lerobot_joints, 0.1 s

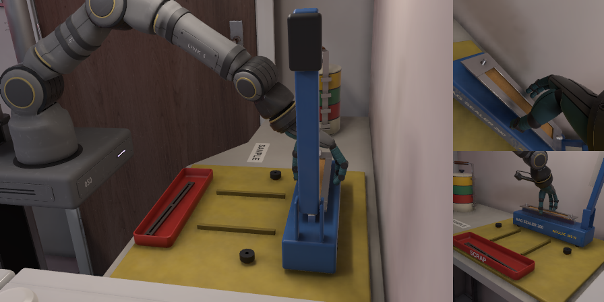R joints -7 47 -18 76 33 24 -28, 657 -29 101, 0 -2 -100, 100 1 0, 60, tips 13 3 105, 18 75 106, 3 75 106. Torso joints 524. Base. Camera 716 -824 491, -26 89 -39, 97 25 -7
{"j1.pos": -7.3, "j2.pos": 47.0, "j3.pos": -18.0, "j4.pos": 75.9, "j5.pos": 33.0, "j6.pos": 24.1, "j7.pos": -27.7, "grip.pos": 74, "thumb_x.pos": 12.9, "thumb_y.pos": 3.0, "thumb_z.pos": 104.6, "index_x.pos": 18.1, "index_y.pos": 75.1, "index_z.pos": 105.6, "middle_x.pos": 2.9, "middle_y.pos": 75.2, "middle_z.pos": 105.6, "t1.pos": 523.6, "forward.pos": 0.0, "left.pos": 0.0, "turn_left.pos": 0.0}

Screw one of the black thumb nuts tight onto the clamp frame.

{"j1.pos": -8.9, "j2.pos": 43.7, "j3.pos": -19.5, "j4.pos": 76.7, "j5.pos": 31.6, "j6.pos": 26.7, "j7.pos": -26.5, "grip.pos": 49, "thumb_x.pos": 13.0, "thumb_y.pos": 13.7, "thumb_z.pos": 104.6, "index_x.pos": 18.1, "index_y.pos": 64.3, "index_z.pos": 105.6, "middle_x.pos": 3.4, "middle_y.pos": 63.4, "middle_z.pos": 105.6, "t1.pos": 523.6, "forward.pos": 0.0, "left.pos": 0.1, "turn_left.pos": 0.0}
